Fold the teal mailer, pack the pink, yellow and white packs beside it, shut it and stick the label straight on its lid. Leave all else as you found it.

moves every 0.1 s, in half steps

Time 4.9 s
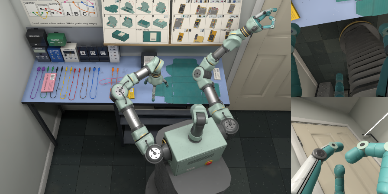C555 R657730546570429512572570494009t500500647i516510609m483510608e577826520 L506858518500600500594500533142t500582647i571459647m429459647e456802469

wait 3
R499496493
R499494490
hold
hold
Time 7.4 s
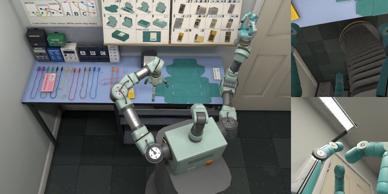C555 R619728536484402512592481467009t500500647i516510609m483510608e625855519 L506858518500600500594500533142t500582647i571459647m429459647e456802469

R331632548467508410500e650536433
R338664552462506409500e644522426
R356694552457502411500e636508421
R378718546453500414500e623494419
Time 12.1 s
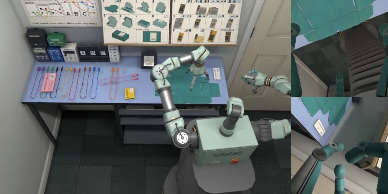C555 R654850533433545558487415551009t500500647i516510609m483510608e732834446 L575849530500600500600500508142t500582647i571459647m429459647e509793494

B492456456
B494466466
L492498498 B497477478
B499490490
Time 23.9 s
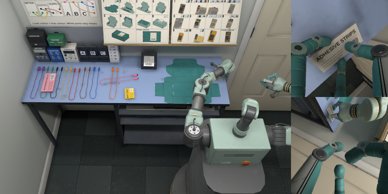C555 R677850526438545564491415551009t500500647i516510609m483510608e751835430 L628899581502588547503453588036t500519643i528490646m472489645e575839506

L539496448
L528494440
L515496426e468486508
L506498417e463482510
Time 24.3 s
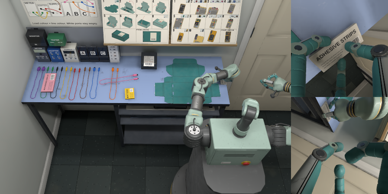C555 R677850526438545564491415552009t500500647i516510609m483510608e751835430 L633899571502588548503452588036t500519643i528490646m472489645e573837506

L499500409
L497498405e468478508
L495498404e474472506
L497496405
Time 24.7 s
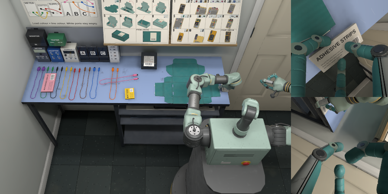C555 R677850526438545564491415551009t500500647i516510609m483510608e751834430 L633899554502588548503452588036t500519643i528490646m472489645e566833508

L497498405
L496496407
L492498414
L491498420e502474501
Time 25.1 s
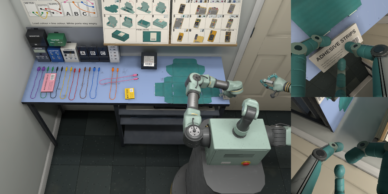C555 R677850526438545564491415551009t500500647i516510609m483510608e751835430 L632899538502588547503453588036t500519643i528490646m472489645e563830509

L488496434e500474500
L485496447e500480500
L486498467e500492500
L492498485
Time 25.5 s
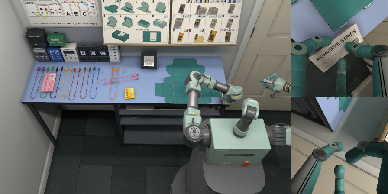C555 R677850526438545564491415551009t500500647i516510609m483510608e751835430 L630899529501588547503453588036t500519643i528490646m472489645e562826509

hold
hold
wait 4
L500498500
hold
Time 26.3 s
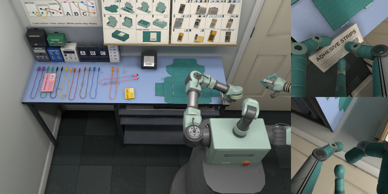C555 R677850526438545564491415552009t500500647i516510609m483510608e751834430 L630899529501588547503453588036t500519643i528490646m472489645e563825509

hold
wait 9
Lt500502500i488503496m511503496
Lt500511502i497498499m503498499
Lt500521503i509491501m492491501
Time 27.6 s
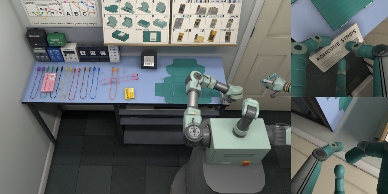C555 R677850526438545564491415552009t500500647i516510609m483510608e751834430 L630899529501588547503453588039t500523644i528490646m472490645e563825509

Lt500523503i513489501m488489501
Li513488501m488489501
L497498496i511488500m493494500
Li510488500m498497500
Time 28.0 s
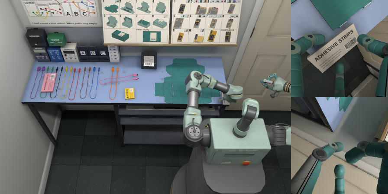C555 R677850526438545564491415551009t500500647i516510609m483510608e751834430 L631898529501588547503453588072t500545647i537483646m460477646e563825509

Li508488501
Li507489501
Li507489501
Li506489501
Li506488501
L496496495
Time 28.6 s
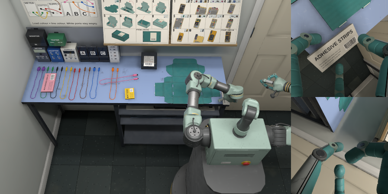C555 R677850526438545564491415551009t500500647i516510609m483510608e751834430 L631898530501588547504453588076t500546647i540479646m460477646e563825509

L496478495498504499500
L497466496496490495500i506489501
L503466499489458487500i503495501
L507476499481426481500i497506500
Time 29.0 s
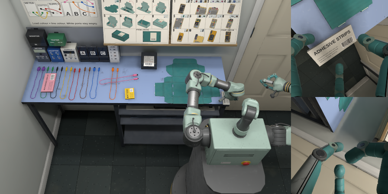C555 R677850526438545564491415551009t500500647i516510609m483510608e751834430 L631893529499590543489457590083t500546647i546468647m460477646e563822508

L509484500476408478500i495509500
L508484502474402477500i495507500
L507484504474402477500
L504484505474402477500i498502500
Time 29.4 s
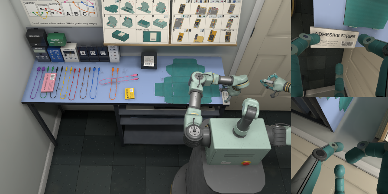C555 R677850526438545564491415552009t500500647i516510609m483510608e751834430 L632891529491597524434476571077t500546647i541476647m460477646e567826508

L502486505474404477500
L501486507476404478500
L501486507476404478500
L499488506478418481500
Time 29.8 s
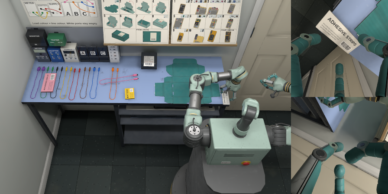C555 R677850526438545564491415551009t500500647i516510609m483510608e751834430 L633889530497600504403496522076t500546647i540477647m460477646e568831508

L496492503486450488500
hold
hold
hold
hold
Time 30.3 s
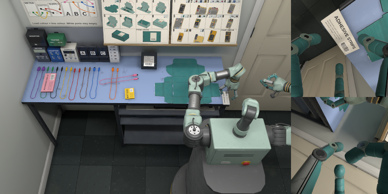C555 R677850526438545564491415551009t500500647i516510609m483510608e751834430 L633889531500600500400500507076t500546647i540477647m460477646e566834508

L499518493502498501500
L499540490
L499552490500498500500
L498546495
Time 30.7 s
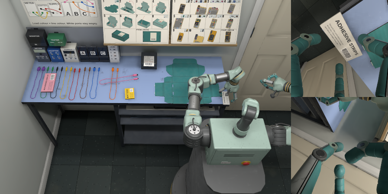C555 R677850526438545564491415552009t500500647i516510609m483510608e751834430 L633895530500600500400500506076t500546647i540477647m460477646e566838507

L497538496
L499528497
L499516497
hold
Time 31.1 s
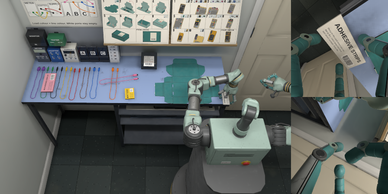C555 R677850526438545564491415552009t500500647i516510609m483510608e751834430 L633900530500600500400500506076t500546647i540477647m460477646e567842507

hold
Lt500496500i496502500m503502500
Lt500495500m504503500
Li495503500m504503500
Lt500495500i495503500m504503500
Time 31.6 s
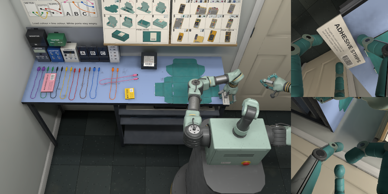C555 R677850526438545564491415551009t500500647i516510609m483510608e751834430 L633900530499600500400499506069t500544647i536479647m463479646e567842507

Lt500495500i495503500m504502500
Lt500495500i495503500m504502500
Lt500495500i495503500m504502500
Lt500494500i495504499m504502500
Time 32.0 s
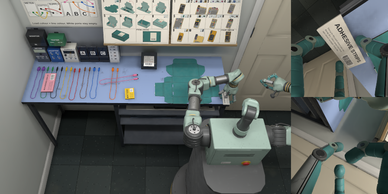C555 R677850526438545564491415551009t500500647i516510609m483510608e751834430 L633900530499600500400499506062t500541647i532480647m467481647e567842507

Lt500498500i495505499m504502500
Lt500499499i495505499m499500500
Lm499500500
L496500498t500499500i495505499
Lt500499500i495505499
Lt500500501
Li495505499
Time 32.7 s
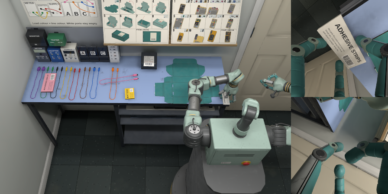C555 R677850526438545564491415551009t500500647i516510609m483510608e751834430 L634900529499600500400499506058t500541647i528481647m469482647e567842507

hold
Lt500500499i495506499
hold
hold
Li495506499
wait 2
Lt500500501i495507499
Li495507499
Li494507499
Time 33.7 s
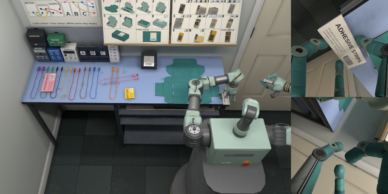C555 R677850526438545564491415551009t500500647i516510609m483510608e751834430 L634900529500600500400500506056t500542647i524482648m468482647e567842507

Li493508498
hold
Li493509498
hold
Li493509498
Li493509498
Li492509498
Li492510498
Li492510498
Li491511497
Li491511497
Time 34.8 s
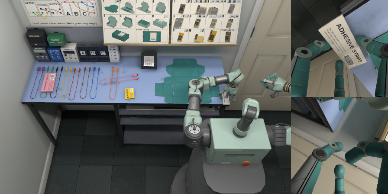C555 R677850526438545564491415551009t500500647i516510609m483510608e751835430 L634900529500600500400500506054t500542647i519483650m468482647e567842507

Li490511497
hold
Li490512497
Li490512496
Li490513496
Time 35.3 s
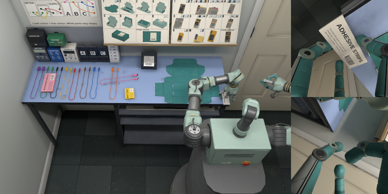C555 R677850526438545564491415551009t500500647i516510609m483510608e751835430 L634900529500600499400500506052t500543647i515484650m468482647e567842507

Li489513496
hold
Li489513496
Lt500492498i486515491m508505498
Lt500486497i479520486m516509495
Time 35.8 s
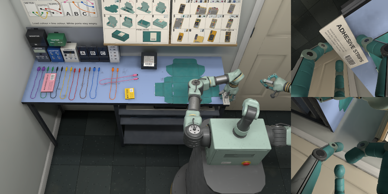C555 R677850526438545564491415551009t500500647i516510609m483510608e751835430 L634900529500600499400500506049t500543647i512485651m470483646e567842507

Lt500480495i474523480m521512492
Lm514508494
Lt500479495i483525485m509507496
Lt500480495i491523490m504508498
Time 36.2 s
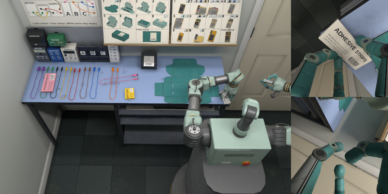C555 R677850526438545564491415551009t500500647i516510609m483510608e751835430 L633900529500600500400500506034t500541647i497486644m484488642e567842507

Li495522493
hold
L496498498i495523491m505508497
L496486498
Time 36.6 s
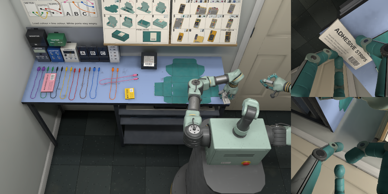C555 R677850526438545564491415551009t500500647i516510609m483510608e751834430 L633900530499600500400499506034t500541647i497487645m484489643e567842507

L496472498i496524491m504509497
L493454501
L488446501t500478494i497524492m503509497
L485442503
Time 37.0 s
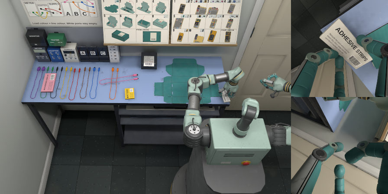C555 R677850526438545564491415552009t500500647i516510609m483510608e751834430 L632894530500600500400500506033t500543647i498488645m484490643e565838508

L485444503i498523493m502508498
L490460501
Li499523493m501508498
hold
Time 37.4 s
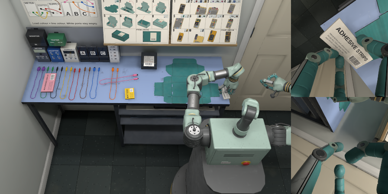C555 R677850526438545564491415551009t500500647i516510609m483510608e751834430 L631887531500600500400500506033t500543647i498489645m483491643e564833508

Li500524493m501509497
hold
L489496499t500478494i501522494m499508498
L447496506500498500500t500479495i502519496m497506500
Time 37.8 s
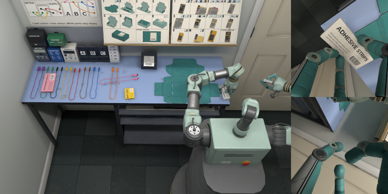C555 R677850526438545564491415552009t500500647i516510609m483510608e751834430 L631887531500600500400500506033t500544647i499490645m483492642e564833508

L398494513500496500500t500480495i502518496m495505500e409508505
L363492519t500481496i503517497m495503501
L354492519500496500500t500482496i503516497
L355492520500496500500t500483496m498502500
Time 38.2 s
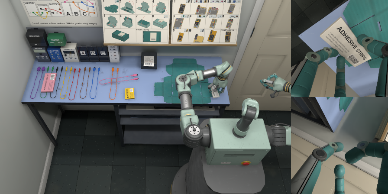C555 R677850526438545564491415552009t500500647i516510609m483510608e751835430 L613886533500600500400500504035t500544647i500489646m480492643e544833509

L356492518500496500500
L356492518500496500500t500484497
L355492520500496500500i500516496m498502500
L354494519
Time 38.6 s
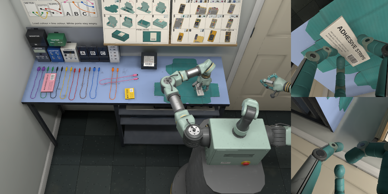C555 R677850526438545564491415551009t500500647i516510609m483510608e751835430 L584885538500600500400500501036t500544647i502489647m479491643e522832504

L355498515
L355500513499498502500m499502500
L355500513
L355500513i499516496
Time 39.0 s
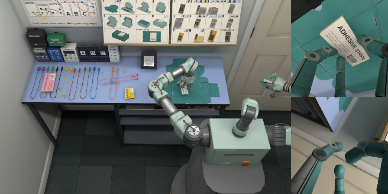C555 R677850526438545564491415551009t500500647i516510609m483510608e751835430 L558885541500600500400500500037t500544647i503489647m479491644e504830495

L355500513
L355502513
L355502513
L356502511
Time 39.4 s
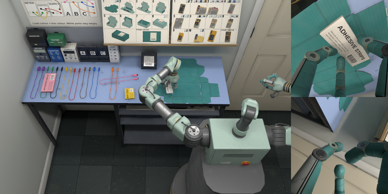C555 R677850526438545564491415551009t500500647i516510609m483510608e751835430 L535886543500600500400500500037t500544647i503489647m479491644e491829486

L357502512
L363504510
L373510509
L388522506
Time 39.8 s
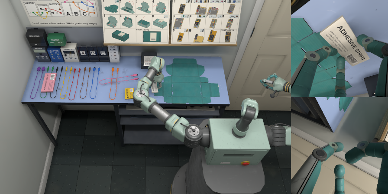C555 R676850526438545564491415552009t500500647i516510609m483510608e751835430 L507887546500600500400500500037t500544647i503489647m479491644e484828479

L410536504
L439546499
L466550500
L486546497
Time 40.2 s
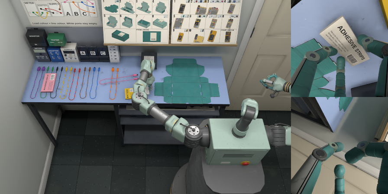C555 R676850526438545564491415552009t500500647i516510609m483510608e751835430 L494895546500600500400500500037t500544647i503489647m479491644e483832477

L495536497
L499520497
hold
hold
